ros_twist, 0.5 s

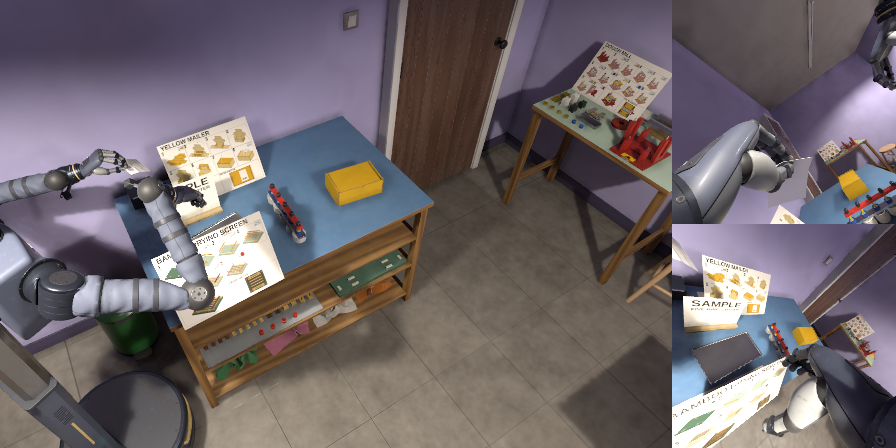R 498 -200 1286, 0 0 -100, 98 18 0, 80, tips 15 -1 125, 21 95 126, 4 94 125, -13 95 122, -28 95 107. L 548 160 1273, 73 -50 -47, -39 27 -88, 0, tips 15 -40 123, 21 -51 125, 5 -52 124, -12 -49 121, -28 -49 109. Base. Camera -126 -1185 2397, 56 37 -74, 55 -84 0

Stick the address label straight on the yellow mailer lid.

right_twist: {linear: {x: -0.001, y: -0.002, z: 0.000}, angular: {x: 0.00, y: 0.00, z: 0.00}}
right_gripper: {position: 0.080}
right_thumb: {thumb_x: 0.000, thumb_y: 0.000, thumb_z: 0.000}
right_index: {index_x: 0.000, index_y: 0.000, index_z: 0.000}
right_middle: {middle_x: 0.000, middle_y: 0.000, middle_z: 0.000}
right_ring: {ring_x: 0.000, ring_y: 0.000, ring_z: 0.000}
right_little: {little_x: 0.000, little_y: 0.000, little_z: 0.000}
left_twist: {linear: {x: 0.001, y: -0.002, z: 0.001}, angular: {x: 0.00, y: 0.00, z: 0.00}}
left_gripper: {position: 0.000}
left_thumb: {thumb_x: 0.000, thumb_y: 0.000, thumb_z: 0.000}
left_index: {index_x: 0.000, index_y: 0.000, index_z: 0.000}
left_middle: {middle_x: 0.000, middle_y: 0.000, middle_z: 0.000}
left_ring: {ring_x: 0.000, ring_y: 0.000, ring_z: 0.000}
left_little: {little_x: 0.000, little_y: 0.000, little_z: 0.000}
cmd_vel: {linear: {x: -0.050, y: 0.004}, angular: {z: -0.338}}
